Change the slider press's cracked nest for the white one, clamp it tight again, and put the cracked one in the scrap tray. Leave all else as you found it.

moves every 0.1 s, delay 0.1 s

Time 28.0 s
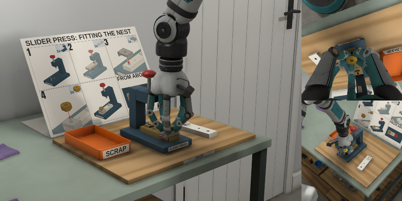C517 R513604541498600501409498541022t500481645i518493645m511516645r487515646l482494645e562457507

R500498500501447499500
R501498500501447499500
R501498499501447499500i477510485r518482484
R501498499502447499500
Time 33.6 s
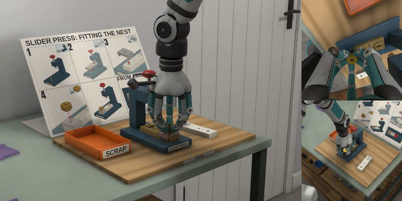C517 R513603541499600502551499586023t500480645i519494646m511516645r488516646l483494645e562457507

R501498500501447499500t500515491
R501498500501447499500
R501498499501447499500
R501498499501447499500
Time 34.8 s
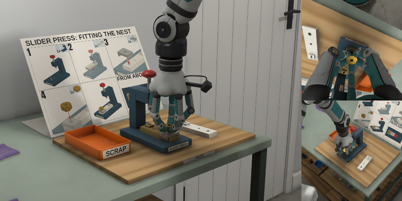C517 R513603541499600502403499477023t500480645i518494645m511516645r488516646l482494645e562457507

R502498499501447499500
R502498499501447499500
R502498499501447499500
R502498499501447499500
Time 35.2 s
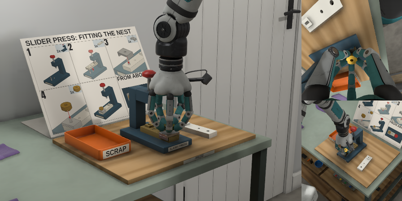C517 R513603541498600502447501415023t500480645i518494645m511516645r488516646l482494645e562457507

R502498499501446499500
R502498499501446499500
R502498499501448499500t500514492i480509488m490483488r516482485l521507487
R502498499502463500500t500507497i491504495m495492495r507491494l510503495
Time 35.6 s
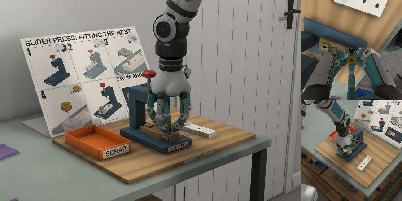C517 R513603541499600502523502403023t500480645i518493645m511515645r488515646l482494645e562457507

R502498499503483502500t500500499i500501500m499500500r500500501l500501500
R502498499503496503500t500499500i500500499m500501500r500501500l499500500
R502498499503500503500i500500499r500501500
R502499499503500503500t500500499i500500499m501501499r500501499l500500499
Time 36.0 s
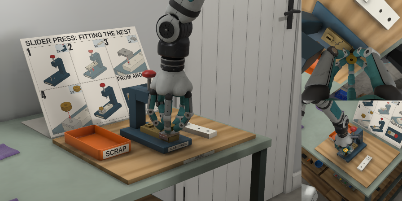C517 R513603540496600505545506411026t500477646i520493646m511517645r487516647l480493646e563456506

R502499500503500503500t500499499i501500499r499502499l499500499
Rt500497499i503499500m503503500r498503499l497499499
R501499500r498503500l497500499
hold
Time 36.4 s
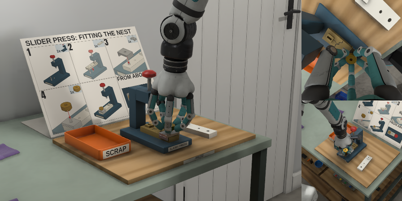C517 R513603540493599508545511411031t500475645i522492645m513518645r486518646l478493645e564454506

Rt500499501i503500501m502502501r498503501l497499501
R501499500500501500500t500499501m502502501l497499501
R501499500499515501500t500499501i503500500m502502501
R501499500498535503500t500499501i502500500r500502500
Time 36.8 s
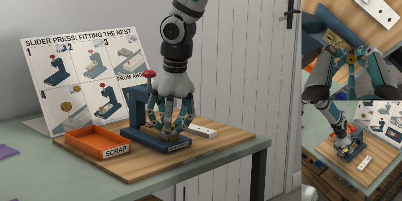C517 R513603540493599508543510410036t500474646i525492646m515521646r484521646l475492646e564455506

R501499500497547504500t500499501m501502501
R501499500496551505500i501500501l499500501
R501499500496553505500
R501499500496553504500
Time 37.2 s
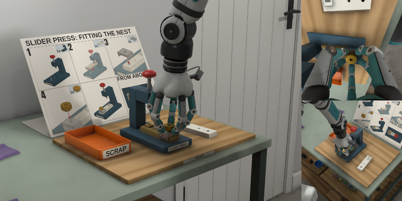C517 R513603540493599509476506403039t500472647i526492646m516522647r484523646l474492646e564454505

R501499500496553504500
R501499500496553505500
R501499500496553505500
R501499500495552505500
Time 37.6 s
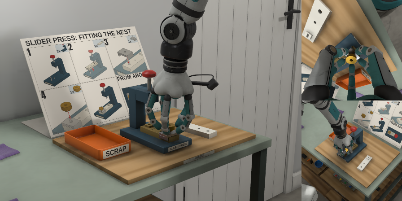C517 R513603540493599509414498449039t500472647i527492647m516523647r484523646l473492647e564454505

R501499500495552504500
R501499501496553504500
R501499500496553504500
R501500500496552505500
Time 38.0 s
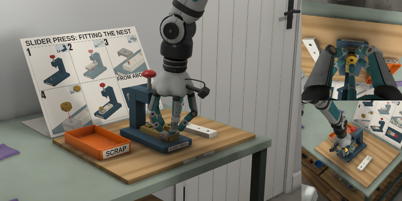C517 R513603540493599508403491524039t500472647i527492647m516523647r484523646l473492647e564454506

R501499500496552505500
R501499500496553504500
R501499500496553504500
R501499500496553505500
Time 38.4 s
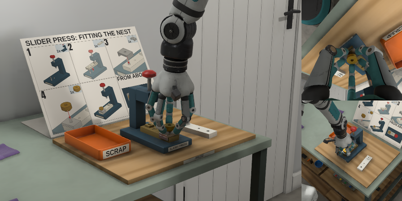C517 R513603540493599508448489585039t500472647i527492647m516523647r484523646l473492647e564454506

R501499500496553505500
R501499500496553504500
R501500500496552504500
R501499500496552505500
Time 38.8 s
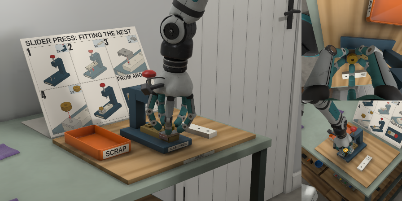C517 R513603540493599508523494597039t500472647i527492647m516523647r484523646l473492647e564454505

R501499500496553505500
R501499500496553504500t500501500i499500500m500499500l501500500
R501499500496539502500t500504500i496501500m498496500r502497501l505501500
R500499501497518500500t500505500i495502500m497495500l506502500
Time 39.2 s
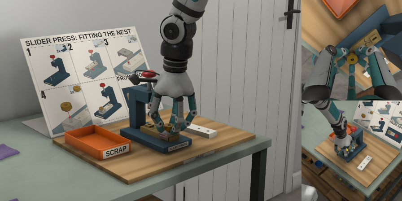C517 R513603540493599508584501555039t500473647i526492647m516522647r484523646l474492647e564454505

R500499501498504498500t500505500i495502500r503496500l506502500
R500499500497500498500t500505500i494502500m497495500r503495500l505502500
R501499500497500498500t500502499i496501498m498497498r503496498l504501498
R501499501497500498500t500509495i487504493m492489493r508489493l513504493
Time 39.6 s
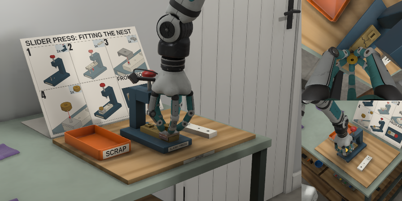C517 R513603540496600504588502547028t500479647i521494647m513518647r487518647l480494647e563455506

R501500500498486497500t500513493i482506489m488484489r511484489l518506489
R501499500500465498500m489485490
R501498500501452499500t500512494r510486491
R501498500501448499500t500513493i482505490m490484490r511485490l517506490
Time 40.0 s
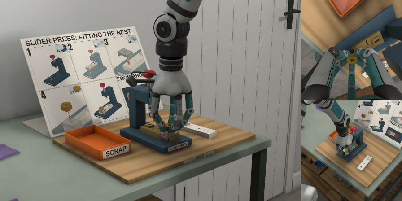C517 R513603541498600502568500573024t500480646i519494645m511517646r488516645l482494646e563457507

R501498500501447499500t500515492i480506488m489482488r512483488l519507488
R501498500501446499500t500516491i478507486m488480486r514481486l522508486
R501498500501447499500t500517490i477507485m487479485r515480485l523508485
R501498500501447499500
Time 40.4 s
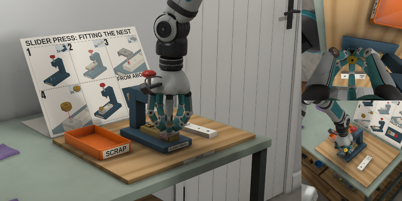C517 R513603541498600502497498600023t500481645i518494645m511517645r488516645l483494645e563457507

R501498500501447499500m487478485
R501498500501447499500
R500498500501447499500
R500498500501447499500
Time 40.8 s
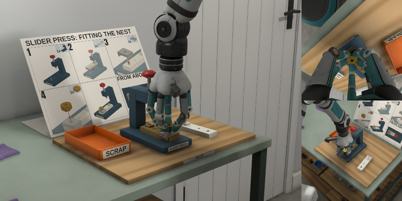C517 R513603541498600502428498569023t500481645i518494645m511516645r489517645l483494645e563457507

R501498499501447499500
R501498499501447499500
R501498499501447499500i478507486m489478485r514479485l523509484
R501498499501447499500
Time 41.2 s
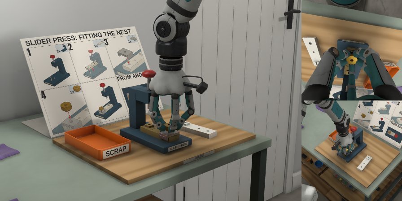C517 R513603541499600501400499499023t500481645i518494645m511516645r489517645l482494646e563457507

R501499500501447499500
R501499500501447499500
R501499499501447499500i479510486m487480485r512479485l524506484
R501499499501447499500
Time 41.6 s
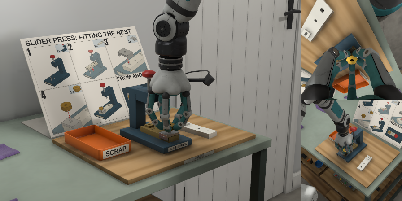C517 R513603541499600502430501429023t500481645i518492645m512515645r489517645l482495645e563457507

R501499499501447499500
R501499499501447499500
R501498500501460500500
R501495500500481500500
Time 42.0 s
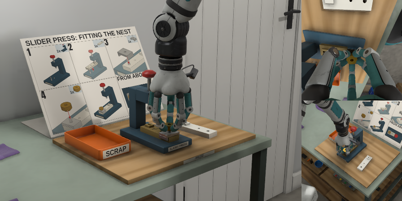C517 R512603541499600502499502400023t500481645i518493645m512515645r489516645l482495645e562456507

Ri479511486r511478485l524506485
R501497500t500514492i483510489m489483489r509481488l520504488
Rt500512494i486509492m491486491r507484491l517503491
hold
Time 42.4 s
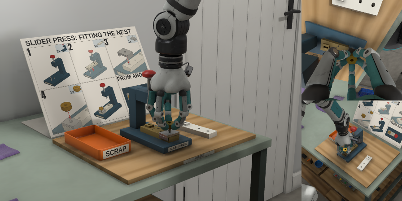C517 R512601541499600502508502400023t500480645i518494645m512516645r488516645l482494645e563456507

Rr508485491
R501496500i486507492m493486492r508487492l515505491
R501491500
R499490496t500512494i487506493m495486493r508488493l514506492
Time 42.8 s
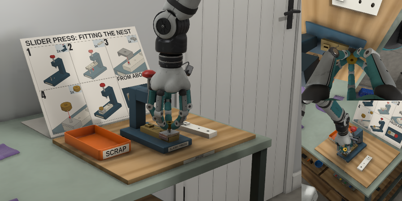C517 R513601541499600502507502400023t500480646i519495646m511516645r487515645l483493646e563455506

R497493489t500511494i487505493
R493498481t500512493i486505492m494485492r508487492l515507491
R489502475t500513493i484506491m493483491r509485491l517507490
R487507471499500499500t500511495i487505493m495486493r507488493l513505493
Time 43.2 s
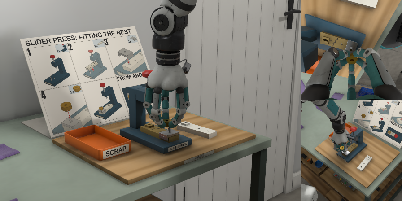C517 R510599535499600502507502400024t500480646i519494646m512516646r488516646l482494646e563454504

R486510470
R486513472
R487515474499500500500t500511494
R491518480
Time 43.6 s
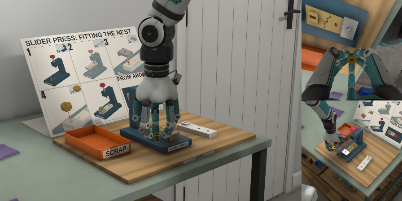C517 R503604523500600501507501400024t500480646i519494646m512516646r488516646l482494646e558457498

R495520488499500500500
R498519495499500500500t500512494m493486492l514505492
R500516498t500510495i488506494m494487493r507489494l513504493
R501510500t500505498i494503497m497494497r503494497l506502497
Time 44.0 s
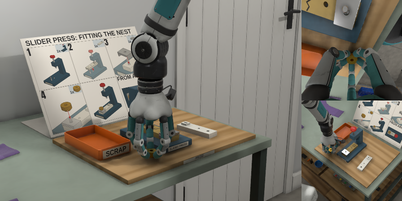C517 R501612518501600500507500400024t500480646i519494646m512516646r488516646l482494646e552463497

R501503500t500499500i499500500m500499500r500499500l500500501
Ri501500500m501500500r499500500l499500500
Rm501500500r499500500
Rt500500499i501500499m501501499r499501499l499500499
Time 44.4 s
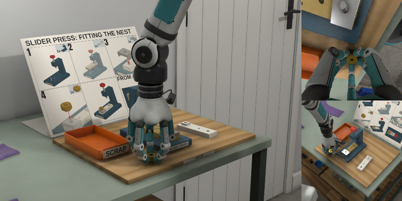C517 R501614518500600500507500400027t500478646i520493646m513517646r487517646l481493646e551465497

Rt500499499i501500499l499500499
Rt500494500i505498500m504505500r497505500l494498500
Rt500490500i509497500m505507500r495507500l491497500
Rt500492501i507498501m504506501r496506501
Rt500496501
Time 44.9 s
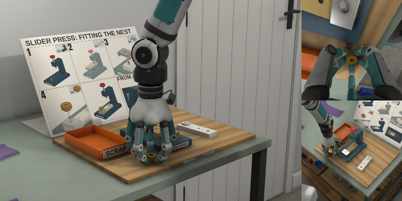C517 R501614518500600500507500400040t500471646i526491646m516522646r484522646l475492646e551465497

R501499501l498499501
Ri501500500
hold
hold
R501493500t500499500i502499500m501502500r499502500l498500500
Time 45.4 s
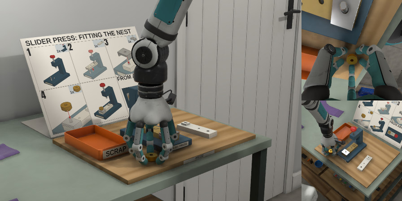C517 R501614518500600500507500400044t500469647i529491646m518524647r482524646l471490647e551465497

R502485500t500495500i505498500m503505500r497505500l494498500
R504478502t500492500i508497500m505508500r495507500l491497500
R507476506t500489500i510497500m507509500r493509500l489497500
R513478513t500489500i512497500m507510500r493510500l489497500
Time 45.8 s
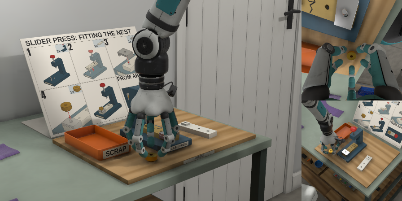C517 R502608518500600500507500400056t500463647i534489646m521529647r479529647l466489647e553461497

R520483519t500489500i512496500m507510500r493510500l489497500
R525488522t500489500i512496500m507510500r493510500l489496500
R525491523t500490500i510496500m507509500r493509500l490496500
R523495521i507498500
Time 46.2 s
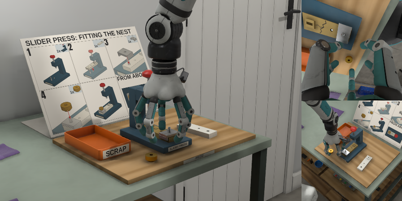C517 R510601526500600500507500400083t500450647i547485646m529540647r471540647l453485647e560454499

R520498518
R516502514r499501500
R511504510
R506503505l499500500
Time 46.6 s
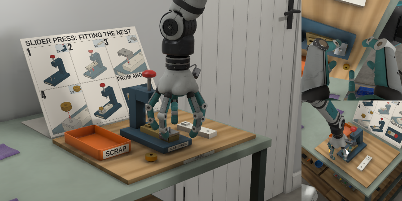C517 R518601533500600500507500400094t500445647i552483646m533545647r467545647l448483647e564453504

hold
hold
hold
R501505500
R501512500
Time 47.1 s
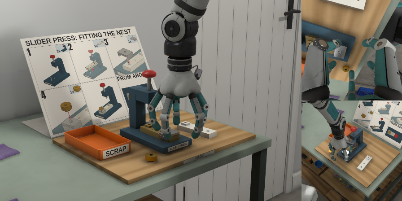C517 R518602534500600500507500400094t500445647i552483646m533545647r467545647l448483647e564453504

R501514500
R500512500501500501500
hold
hold
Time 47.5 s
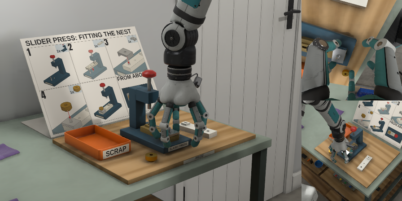C517 R518608534500600501507501400094t500445647i552483646m533545647r467545647l447483647e562457506

R501499500
Rt500502500i498500500m499499500r501499500l502501500
Rt500505500i495502500m497496500r503496500l505502500
Rt500509500i492503500m495493500r505493500l508503500
Rt500511500i490503500m493491500r507491500l510503500
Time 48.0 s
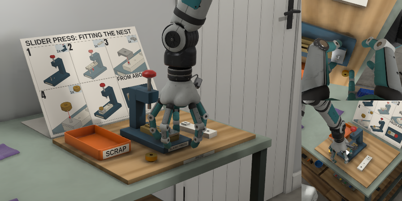C517 R518608534500600501507501400089t500448647i550484646m531543647r469543647l450484647e562457506

Rt500512500i489504500m493490500r507490500l511504500
Rt500502499i499500500m499499500r501499500l502500500
Rt500505498i497501499m498497499r502497499l506501498
Rt500508496i493502497m496495497r504495497l512501496
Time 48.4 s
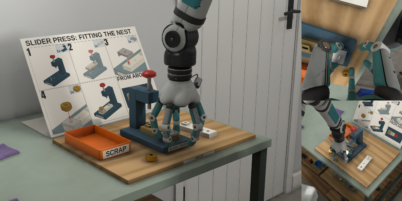C517 R518608534500600501507501400073t500453647i541487647m526535647r474535647l454487647e562457506

Rt500511497i489503497m494491497r506491497l515502496
R501494499
R502489499t500513498i493502499m496494499r504494499l515501497
R502483498t500513497l514499497
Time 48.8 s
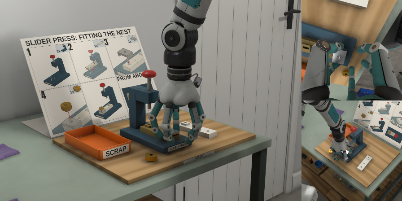C517 R518607534500600501507501400060t500454646i532489644m521528644r479528644l457489646e562456506

R502481498t500512497
R502483498
R501487499l514495497
R501492500l514492497
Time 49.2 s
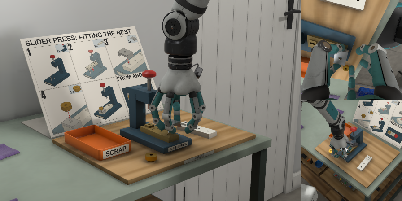C517 R518600533500600501507501400053t500458646i529490643m519525643r481525643l458493646e565452504

hold
hold
Rl515491497
R500499499
R497499494
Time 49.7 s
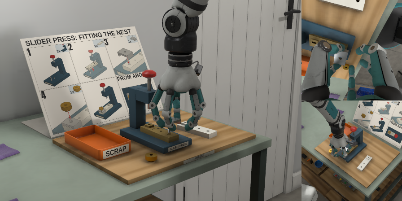C517 R518599533500600501507501400053t500458646i529490643m519525643r481525643l458493646e566451503

R494499486
R488499475l515490497
R483500467
R477503462
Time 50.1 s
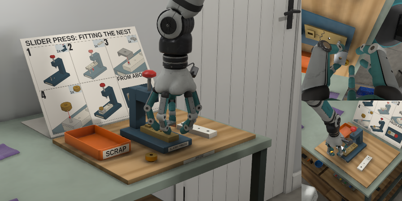C517 R514599526500600501507501400053t500458646i529490643m519525643r482525643l459493646e564451500

R473507459
R471509459
R472509461
R478511468
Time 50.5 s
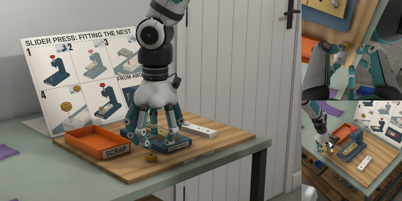C517 R502603509500600501507501400053t500458646i529490643m519525643r482525643l458493646e557454491

R484513477
R490516487
R495518493
R499518497
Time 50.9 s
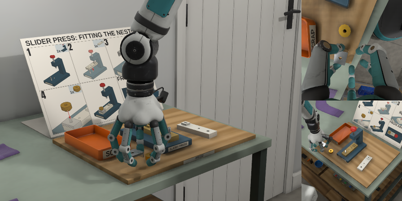C517 R495609500500600501507501400053t500458646i529490643m519525643r482525643l458493646e550460486

R501514500t500506499l511497498
R502508501t500502500l504498500
Rt500499500l500499500
Ri501500500m501501500r499501500l499499500
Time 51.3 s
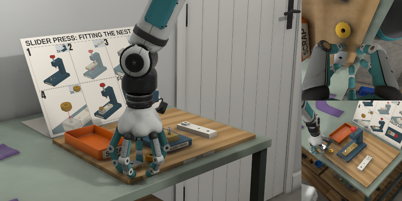C517 R495615500500600501507501400054t500457646i529490643m519525643r482525643l459494646e547465487

Rt500500499i502499500l498498500
Rt500500499m501502500r499502500
Rt500498499i504499500m502503500r498503500l496497500
Rt500493500i510497501m506509501r494509501l492494501
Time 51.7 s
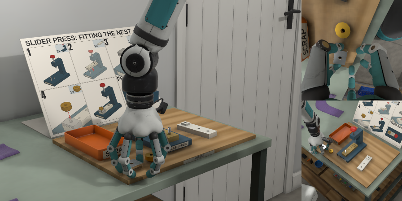C517 R495615500500600501507501400057t500455646i531490643m520526643r481526644l457494645e547465487

Rt500488500i517495502m510514502r490514502l488491501
Rt500488501i518494503m510515503r489515503l485490501
Rt500494501m508511502r492511502l487490501
Rt500500501l490490500
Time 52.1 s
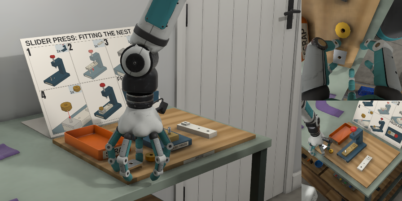C517 R495614500499600501507501400088t500443646i546485646m529540646r471540646l446485646e547465487

R501500500t500503500i506498501r498503500
Rl498496500
Ri502500500m501501500l500498500
Rl502500500
Rl503501500
R501498501l504502501
R501491500l505503501
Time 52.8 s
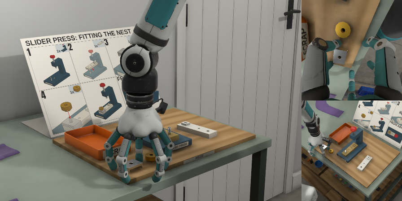C517 R495615500499600501507501400093t500445646i553483647m532544646r468544646l440478646e547465487

R502484501t500502500i498500500m499499500r501499500l501502500
R503479503499505500500t500503500i497501500m498498500r501498500l503503500
R505477506499511500500l504503500
R507481510500521500500
